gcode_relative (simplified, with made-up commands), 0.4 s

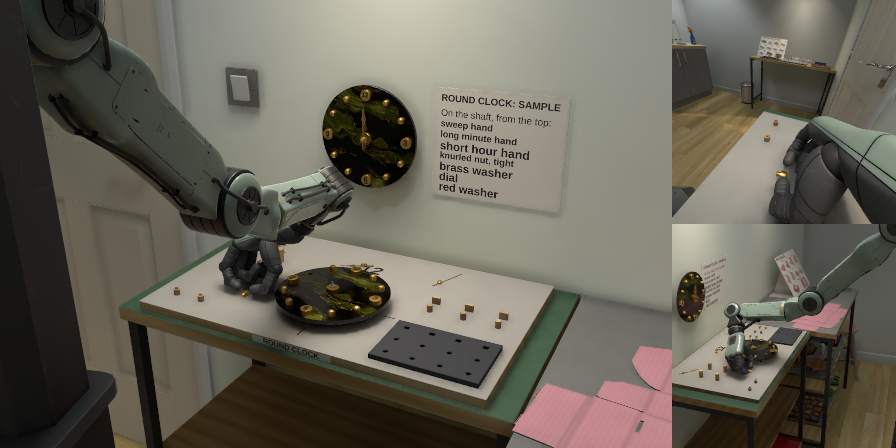R 590 1 872, -43 15 -89, 31 95 1, 9, tips 22 36 128, 24 77 131, 8 52 90, -13 48 80. Base. Camera -572 -467 1517, 90 22 -38, 23 -97 -2

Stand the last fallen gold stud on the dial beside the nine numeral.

G91 G1 X0.0 Y-0.2 Z-3.9 A0.0 B0.0 C0.0 S9.2
